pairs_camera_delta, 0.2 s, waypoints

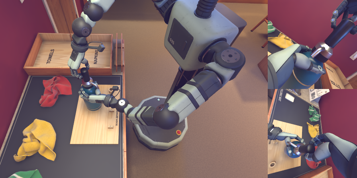R -223 -78 741, 11 39 91, -65 72 -23, 31, tips 11 17 105, 20 63 105, 5 59 105, -8 35 47. L -229 -11 845, -52 -71 47, 85 -42 31, 66, tips 16 0 106, 19 -73 106, 6 -85 106, -8 -89 102. Base. Camera 1701, 6 -55 -83

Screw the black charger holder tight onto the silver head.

R: position x=-1 y=+1 z=-1 rotation rx=-1.5 ry=-14.4 rz=-18.8 grip=+14 thumb thumb_x=+1 thumb_y=-7 thumb_z=-1 index index_x=+0 index_y=+6 index_z=+0 middle middle_x=+0 middle_y=+10 middle_z=+0 ring ring_x=+0 ring_y=-1 ring_z=+5 | L: position x=+1 y=+4 z=+7 rotation rx=-0.2 ry=+0.6 rz=-0.4 grip=-15 thumb thumb_x=-8 thumb_y=-15 thumb_z=+1 index index_x=+0 index_y=+2 index_z=+0 middle middle_x=-1 middle_y=+12 middle_z=+0 ring ring_x=+0 ring_y=+8 ring_z=+2 | base forward=+0 left=+0 turn_left=+0.0
